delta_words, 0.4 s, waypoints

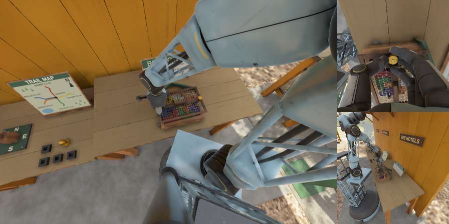R -58 617 318, 0 100 5, -14 -5 99, 22, tips 0 -23 175, 30 2 175, 0 22 178, -30 4 176. Base. Camera 759, 0 91 42, 100 0 0

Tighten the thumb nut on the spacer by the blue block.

R left 1 up 1 away 1 cw 14 close 16t500523490i500492497m500483495r500493497 B500500500
